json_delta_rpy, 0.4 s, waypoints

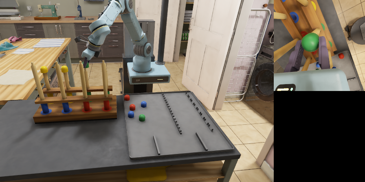R 516 -364 1128, -12 -42 -90, -97 26 0, 32. Base. Camera 1456 -220 1478, -86 11 -49, 12 99 1

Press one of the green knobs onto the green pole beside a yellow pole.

{"arm": {"position": {"x": -1.3, "y": -4.6, "z": -11.7}, "rotation": {"roll": -0.1, "pitch": 0.0, "yaw": 0.0}, "grip": 0.00}}
